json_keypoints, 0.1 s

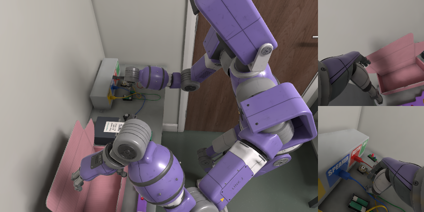R 489 -417 41, 17 -3 -99, -17 -99 0, 20, tips 15 29 124, 24 64 125, 6 64 125, -10 40 66. L 545 250 369, 0 0 -100, -100 0 0, 96, tips 15 12 123, 21 -106 124, 4 -106 125, -13 -107 122. Base. Camera 405 531 987, -6 -64 -77, -99 11 -2
{"right": {"points": [469.0, -413.0, 159.7, 492.2, -397.2, 41.3, 485.3, -436.7, 41.5], "thumb": [15.3, 29.1, 124.0], "index": [23.9, 64.1, 125.5], "middle": [6.5, 64.3, 125.0], "ring": [-10.1, 40.2, 66.4]}, "left": {"points": [544.6, 250.4, 488.7, 486.6, 250.5, 368.7, 602.6, 250.5, 368.7], "thumb": [15.0, 12.0, 123.1], "index": [21.1, -105.7, 124.2], "middle": [4.0, -106.2, 125.3], "ring": [-12.5, -106.9, 121.5]}, "base": [0.0, 0.0, 0.000]}

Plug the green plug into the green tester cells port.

{"right": {"points": [476.5, -406.9, 146.6, 500.4, -390.2, 28.5, 493.3, -430.1, 28.3], "thumb": [15.3, 29.2, 124.0], "index": [24.0, 63.5, 125.7], "middle": [6.5, 64.4, 125.1], "ring": [-10.1, 39.8, 66.2]}, "left": {"points": [544.4, 250.6, 488.5, 486.4, 250.6, 368.5, 602.4, 250.6, 368.5]}, "base": [0.1, 0.0, 0.000]}
